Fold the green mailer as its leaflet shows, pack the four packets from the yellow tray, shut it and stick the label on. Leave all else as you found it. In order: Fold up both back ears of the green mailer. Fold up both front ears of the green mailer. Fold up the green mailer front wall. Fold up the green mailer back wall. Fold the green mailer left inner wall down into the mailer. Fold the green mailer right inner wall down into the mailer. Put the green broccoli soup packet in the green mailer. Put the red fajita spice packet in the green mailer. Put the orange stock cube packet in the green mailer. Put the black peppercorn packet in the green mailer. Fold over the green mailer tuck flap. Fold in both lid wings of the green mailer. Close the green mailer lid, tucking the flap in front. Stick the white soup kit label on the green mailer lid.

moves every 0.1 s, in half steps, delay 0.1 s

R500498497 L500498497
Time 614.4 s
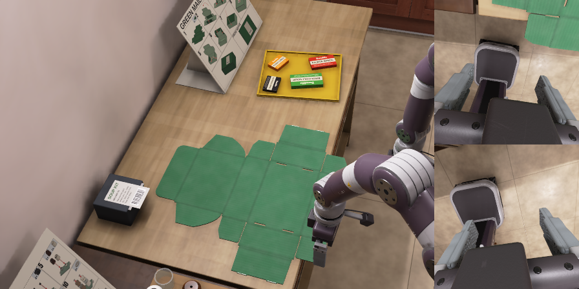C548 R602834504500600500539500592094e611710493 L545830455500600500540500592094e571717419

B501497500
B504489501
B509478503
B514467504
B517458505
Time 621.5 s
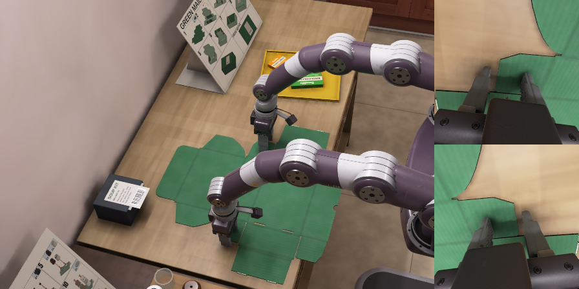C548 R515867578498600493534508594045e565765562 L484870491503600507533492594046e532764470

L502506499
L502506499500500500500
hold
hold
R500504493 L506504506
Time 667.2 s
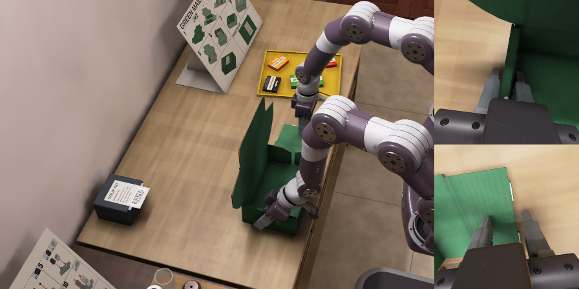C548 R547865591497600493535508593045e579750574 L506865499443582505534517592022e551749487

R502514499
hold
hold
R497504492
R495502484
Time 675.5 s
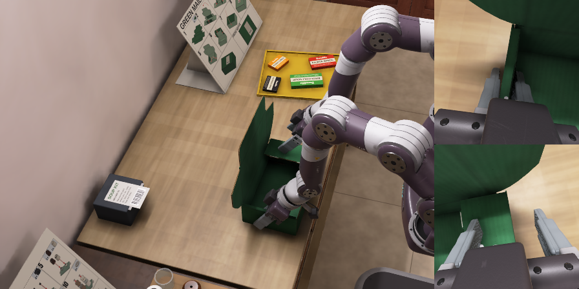C548 R529843559447582521537500593079e583731543 L506865500443582506534517592022e551749487

R495530482
R502538496
R504542502
R506546508502500499500
R506544513
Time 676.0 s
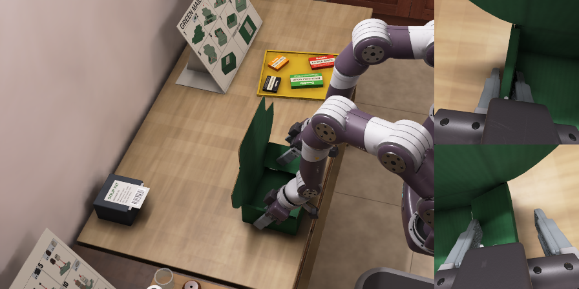C548 R528852556447582520536501593080e579739541 L506865500443582506534517592022e551749487

R503542512
R499532510
R498516504
hold
hold
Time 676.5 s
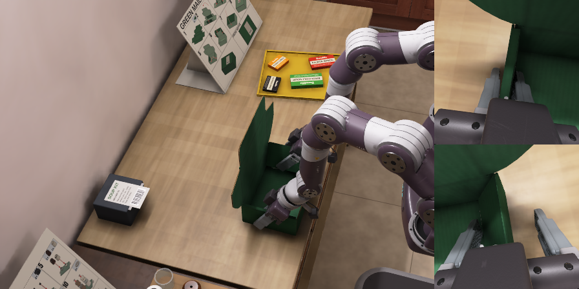C548 R527860558447582521537500593080e575746542 L506865500443582506534517592022e551749487

hold
hold
hold
R504500502
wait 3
R504500502500500500468
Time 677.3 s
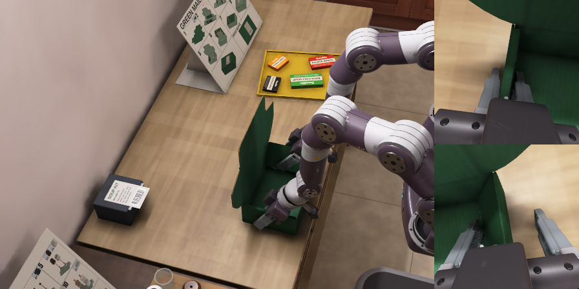C548 R528860558447582521537500593080e575746543 L506865500443582506534517592022e551749487

R502502503
R501504502
R501506502
R502510503504500499500
R502512503509500496500
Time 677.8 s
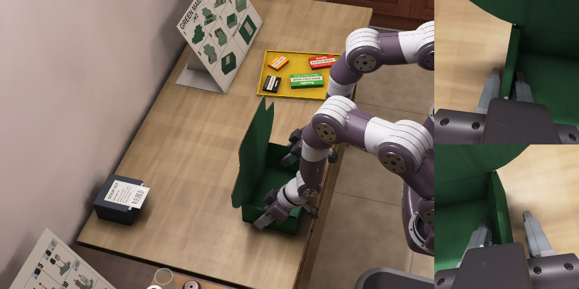C548 R528860558447582521536500593048e575747543 L506865500443582506534517592022e551749487

R503516505514500496500
R503518508518500495500
R504518509520500494500
R504520509518500495500
R503522508515502497500
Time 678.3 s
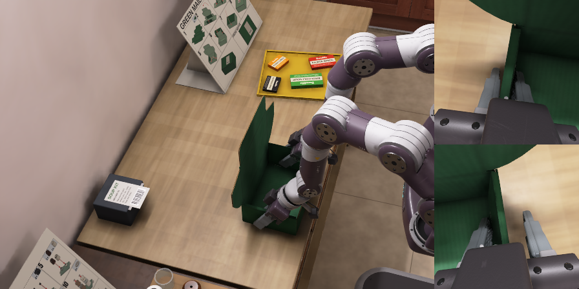C548 R529861559451582530535487593048e573748540 L506865500443582506534517592022e551749488

R503520508512502499500
R502518506508500502500
R501516504
hold
hold
R501508504505500504496
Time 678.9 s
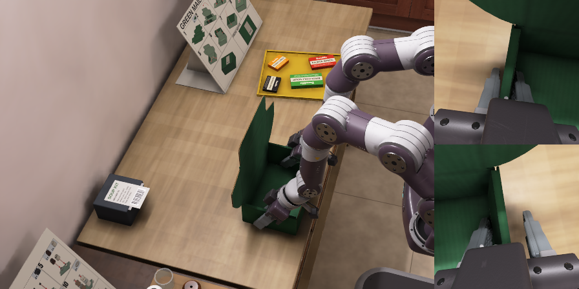C548 R529862560454582534535482592048e572749538 L506865500443582506534517592022e551749487

R499500503
R499494503503500505496
R499492503503500505496
R499494503502500503496
R499498503502500503496
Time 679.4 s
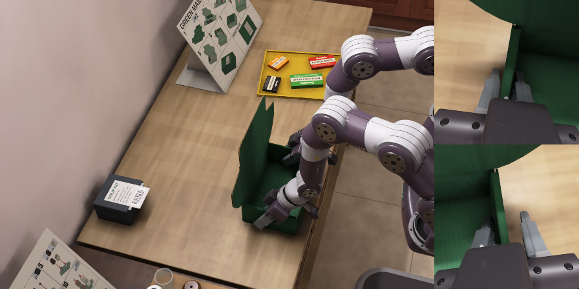C548 R529860560453581535535481592039e572748538 L506865500443582506534517592022e551749487

R498498501501500502496
R500498500501500502496
R500500500501500502496
R501500502500500500496
R499500503500500500496
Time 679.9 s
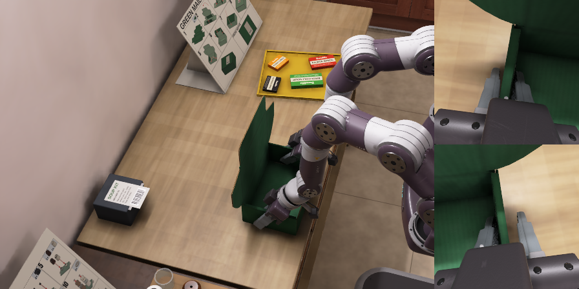C548 R529860560452581535535481592030e573748538 L506865500443582506534517592022e551749487

hold
R501498504503502501471
hold
R504498509
hold
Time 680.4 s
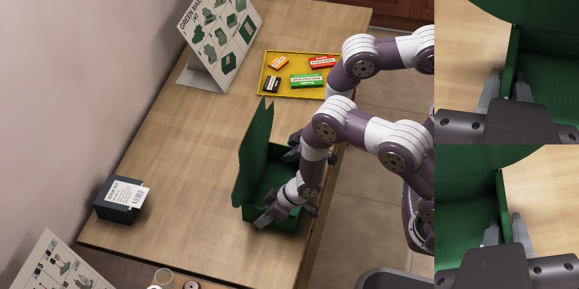C548 R528860559451581532535484592018e573747538 L506865500443582506535517592022e551749488

R504500509
hold
hold
R503506508511502498509
R503512505
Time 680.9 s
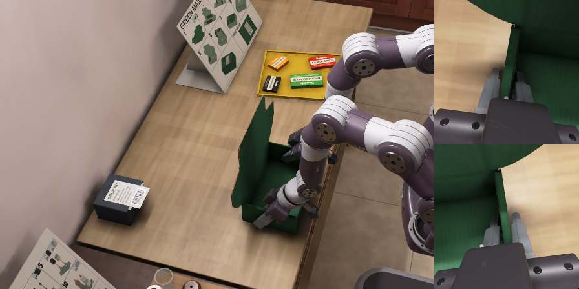C548 R528860559451581531535485593017e573747539 L506865500443582507535517592022e551749487

R502514503509502499509
R502514503
R502516503504502499509
R504518502
R504520502
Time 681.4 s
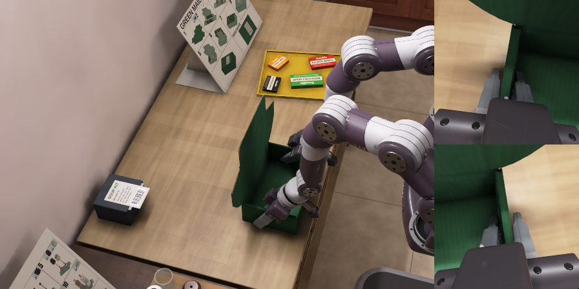C548 R528861559452581534535482592021e572748538 L506865500443582506534517592022e551749488

R504520502504502499509
R501520502
R501520502503500501500
R501520502
R501520502
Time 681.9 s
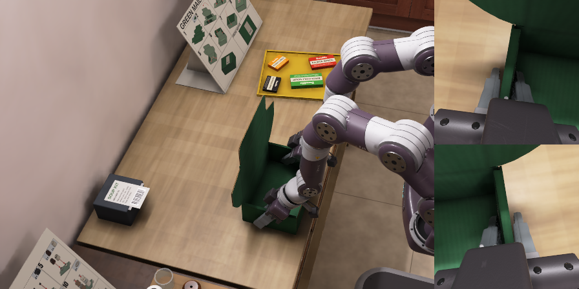C548 R528862559453581534535482592022e572749537 L506865500443582506534517592022e551749488

hold
hold
R503498501505500504518 L499506491497500507518
R504474499 L501496490
R511436498 L502484492
R521406498501500502500 L506466494
